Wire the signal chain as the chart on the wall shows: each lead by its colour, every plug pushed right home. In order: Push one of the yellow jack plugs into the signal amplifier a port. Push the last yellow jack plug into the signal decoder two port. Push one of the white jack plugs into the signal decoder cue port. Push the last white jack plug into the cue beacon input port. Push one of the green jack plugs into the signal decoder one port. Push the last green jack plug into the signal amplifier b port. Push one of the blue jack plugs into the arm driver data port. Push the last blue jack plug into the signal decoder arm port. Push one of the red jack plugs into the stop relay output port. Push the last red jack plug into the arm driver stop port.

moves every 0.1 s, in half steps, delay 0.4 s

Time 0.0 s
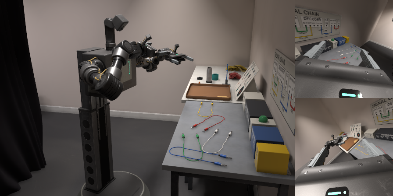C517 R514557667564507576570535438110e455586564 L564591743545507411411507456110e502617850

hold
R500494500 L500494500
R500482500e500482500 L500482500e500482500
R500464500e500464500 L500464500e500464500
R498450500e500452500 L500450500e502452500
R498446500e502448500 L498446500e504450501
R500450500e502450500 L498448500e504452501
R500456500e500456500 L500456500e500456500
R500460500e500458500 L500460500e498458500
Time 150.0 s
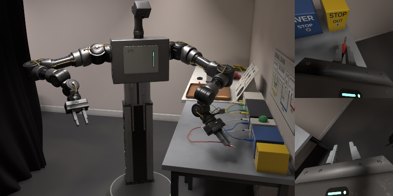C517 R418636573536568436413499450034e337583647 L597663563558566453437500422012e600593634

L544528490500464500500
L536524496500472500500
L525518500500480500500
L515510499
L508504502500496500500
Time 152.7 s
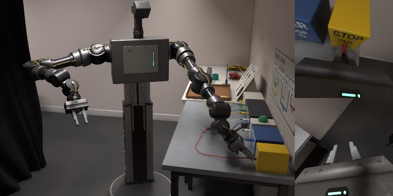C517 R418637573537568436413500450034e337583647 L623674553572567483476500403012e571600624

Le517502506
L495500503
hold
R498500501 L494500501
R498500501
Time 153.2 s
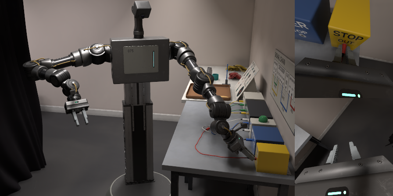C517 R419636572537568436413499450034e337583647 L623674553573566482477500403012e574600624

hold
L494498501
hold
R500500500 L496498501
hold
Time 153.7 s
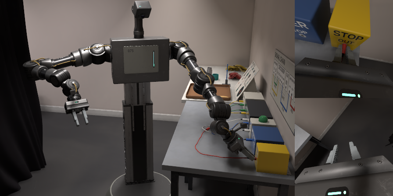C517 R418636573537568436413499450034e337583647 L623674553573566482476500403012e574600625

L496500501500500500522
hold
hold
hold
hold
hold
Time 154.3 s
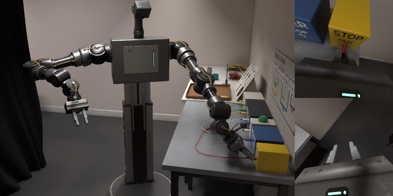C517 R418637573536568436413499450034e337583647 L622674553573566482476500403028e574600625

hold
L500498502
hold
hold
hold
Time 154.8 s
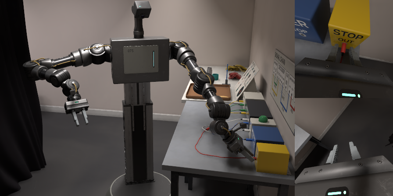C517 R418637573536568436413500450034e337583647 L622674553573566482476500403034e574600625

L485480503
L470456507500502500500
L459436517500510500500
L458434529502518500500
L466438537502528500500e589472531
